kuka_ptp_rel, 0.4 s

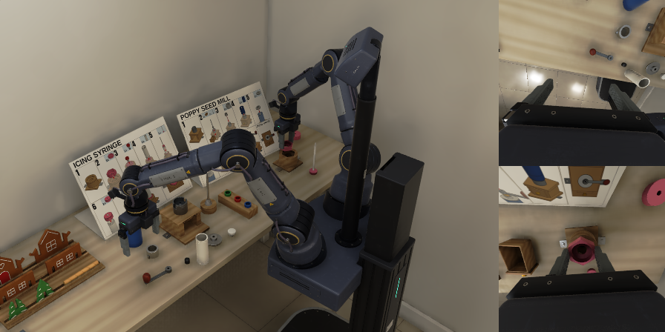R joints 10 34 -13 95 -16 45 -4, 468 -366 899, 1 0 -100, -10 -100 0, 48. L joints 17 17 -21 84 -11 68 -33, 400 501 1042, 0 0 -100, 0 -100 0, 110. Torso joints 539. Base. Camera -675 1398 2322, 49 -64 -59, -80 -60 1

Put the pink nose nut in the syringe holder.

R: PTP_REL {A1 0.27, A2 0.04, A3 -0.20, A4 1.44, A5 -0.22, A6 -1.56, A7 0.05}
R: GRIP(37.9)
